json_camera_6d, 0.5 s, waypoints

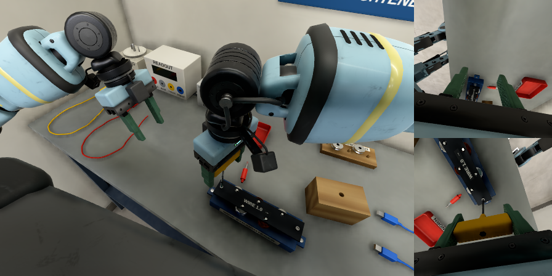R 35 63 393, 1 65 76, -72 54 -44, 75. L -140 -27 454, 29 75 60, 52 -65 56, 56. Base. Camera 484, 0 -65 -76
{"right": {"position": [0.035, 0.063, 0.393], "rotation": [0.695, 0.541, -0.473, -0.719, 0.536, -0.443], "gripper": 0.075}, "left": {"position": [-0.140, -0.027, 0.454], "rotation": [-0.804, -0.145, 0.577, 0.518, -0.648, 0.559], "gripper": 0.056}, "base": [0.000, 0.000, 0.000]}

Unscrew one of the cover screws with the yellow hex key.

{"right": {"position": [0.035, 0.057, 0.387], "rotation": [0.226, 0.740, -0.634, -0.974, 0.175, -0.143], "gripper": 0.064}, "left": {"position": [-0.140, -0.027, 0.454], "rotation": [-0.804, -0.145, 0.577, 0.518, -0.648, 0.559], "gripper": 0.056}, "base": [0.000, 0.000, 0.000]}
